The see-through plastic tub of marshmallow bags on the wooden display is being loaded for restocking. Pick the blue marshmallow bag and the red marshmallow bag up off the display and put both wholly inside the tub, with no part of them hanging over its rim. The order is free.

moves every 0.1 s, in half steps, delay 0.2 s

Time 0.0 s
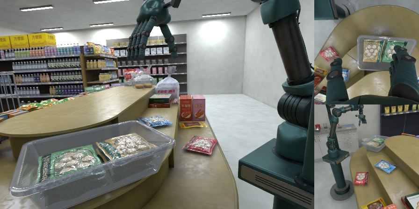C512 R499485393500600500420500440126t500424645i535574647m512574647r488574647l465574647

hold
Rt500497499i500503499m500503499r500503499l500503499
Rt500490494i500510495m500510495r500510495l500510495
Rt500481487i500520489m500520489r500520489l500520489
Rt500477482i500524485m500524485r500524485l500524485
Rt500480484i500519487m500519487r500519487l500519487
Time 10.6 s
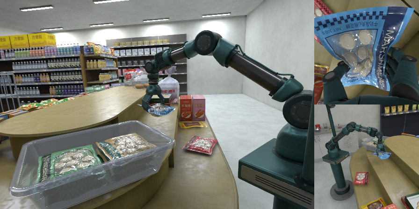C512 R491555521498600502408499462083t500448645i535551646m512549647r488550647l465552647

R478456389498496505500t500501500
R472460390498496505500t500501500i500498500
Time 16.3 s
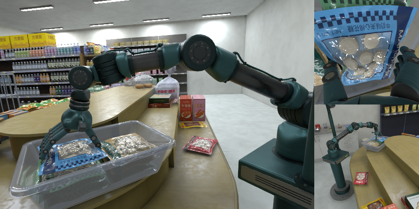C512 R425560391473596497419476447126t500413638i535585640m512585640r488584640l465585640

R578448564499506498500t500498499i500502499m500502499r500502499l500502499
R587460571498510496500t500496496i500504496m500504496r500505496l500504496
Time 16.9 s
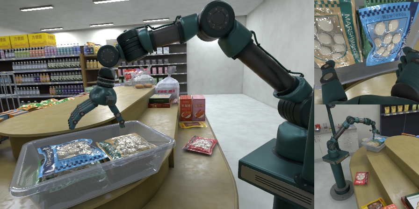C512 R446544408474596498415476453126t500409635i535589636m512589636r488590636l465589636

R595498578497520495500t500497497i500503498m500503498r500503498l500503498
R591506576497520495500t500494495i500505497m500506497r500505497l500506497
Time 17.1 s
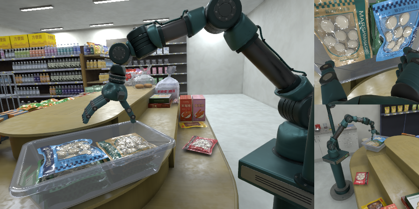C512 R452543414475597499413477457126t500409634i535590636m512590636r488590636l465590636

R591510576499522494500t500492493i500508495m500508495r500508495l500508495
R591514576498522492500t500492493i500508495m500508495r500508495l500508495
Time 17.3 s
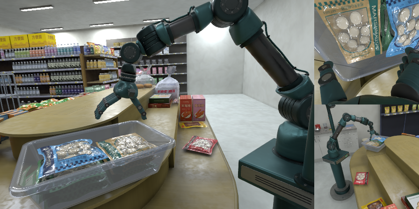C512 R464542424477597500409478464126t500406632i535593634m512593634r488593634l465593634

R594516576498524492500i500506496r500507496
R591518576498522492500i500504497
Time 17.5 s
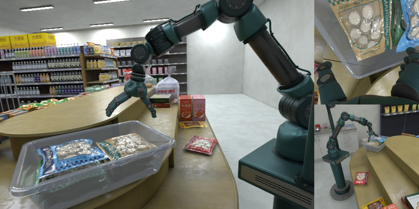C512 R473543431478598501407479471126t500403630i535596633m512597632r488596633l465597632

R590520574498522492500
R590522577496524493500
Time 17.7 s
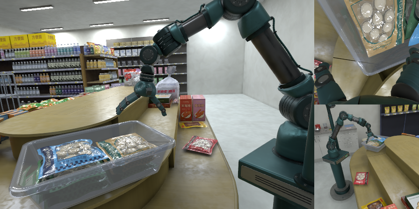C512 R480544437480598501405481477126t500400627i535599631m512600630r488599631l465600630

R590522577497524495500
R590524577499524494500
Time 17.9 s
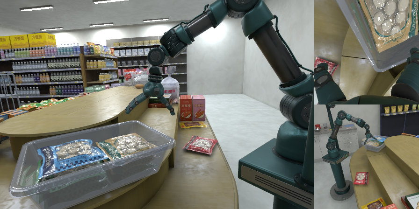C512 R491547446483599502402483486126t500398625i535601630m512601629r488603628l465601630

R591526576498524492500
R591530576498524492500
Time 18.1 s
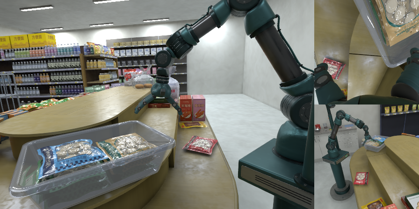C512 R500549454485599502401485495126t500398625i535601630m512601629r488603629l465601630

R588534573498524492500
R587538571498524492500
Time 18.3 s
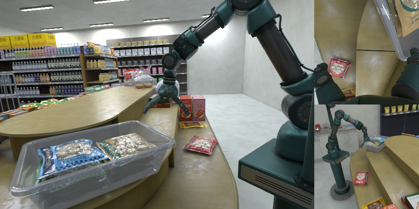C512 R509551462487599502401487503126t500398625i535601630m512601629r488603629l465601630

R587542571499524494500
R588546573497522495500
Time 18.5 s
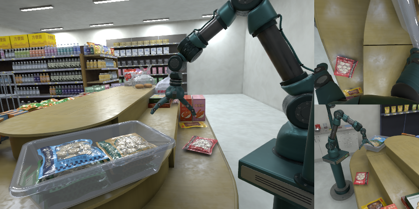C512 R516554467489599502401489509126t500398625i535601630m512601629r488603629l465601630

R584548570497520495500
R582552571499520494500
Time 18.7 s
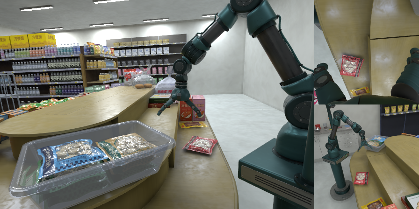C512 R527559476492600502402492520126t500398625i535601630m512601629r488603629l465601630

R579554573499520494500
R577560574499520494500
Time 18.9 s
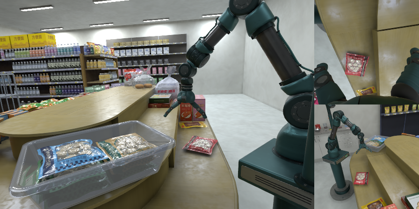C512 R533562481493600501403493525126t500398625i535601630m512601629r488603629l465601630

R572560574499518494500
R568564575500516496500
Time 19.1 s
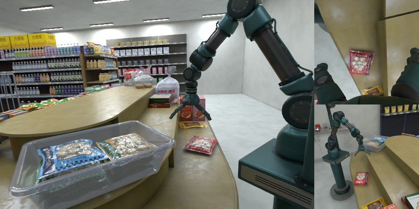C512 R543569490496600501406496534126t500398625i535601630m512601629r488603629l465601630

R563570577498514496500
R554576578498512496500
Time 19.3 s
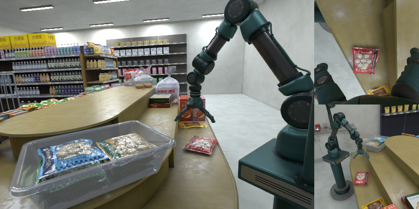C512 R550575498498600501408498539126t500398625i535601630m512601629r488603629l465601630

R545580578501508497500
R537584576502504499500
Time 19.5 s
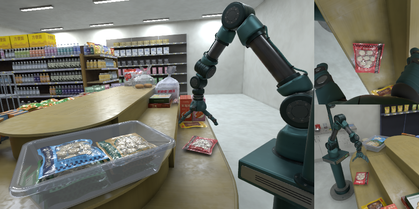C512 R557582505499600500410499544126t500398625i535601630m512601629r488603629l465601630

R529588575
R522596570
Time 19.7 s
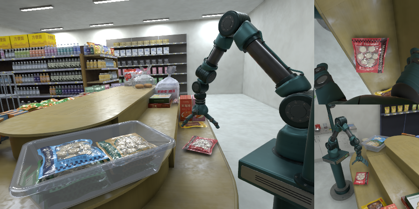C512 R560588511500600499412500547126t500398625i535601630m512601629r488603629l465601630

R515598560
R510596547
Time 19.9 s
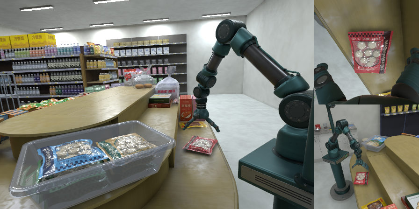C512 R564596519500600500412500547126t500398625i535601630m512601629r488603629l465601630

R505588534
R502572520
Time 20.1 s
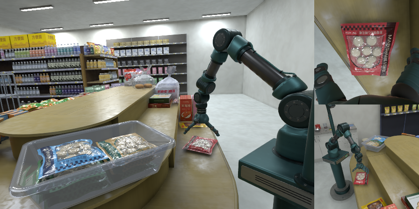C512 R566608527500600499412500547126t500398625i535601630m512601629r488603629l465601630

R499554510
R499528503
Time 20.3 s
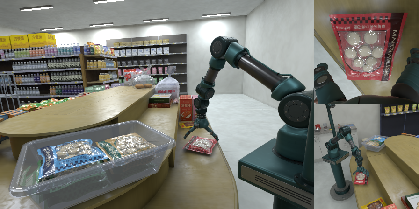C512 R567615530500600499412500547126t500398625i535601630m512601629r488603629l465601630

hold
R500500500
